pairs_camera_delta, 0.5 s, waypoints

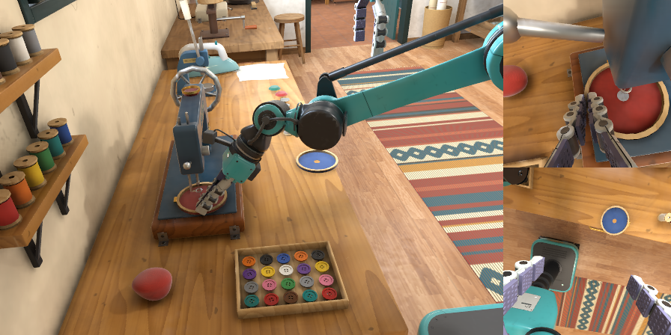R 257 -264 891, 7 85 53, -6 -53 85, 116. L -106 84 897, -58 71 39, -6 -52 85, 4. Camera 611, -7 -85 -53

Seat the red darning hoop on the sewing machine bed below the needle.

R: position x=+0 y=+0 z=+0 rotation rx=-0.1 ry=+0.0 rz=+0.0 | L: position x=+0 y=+0 z=+0 grip=+12
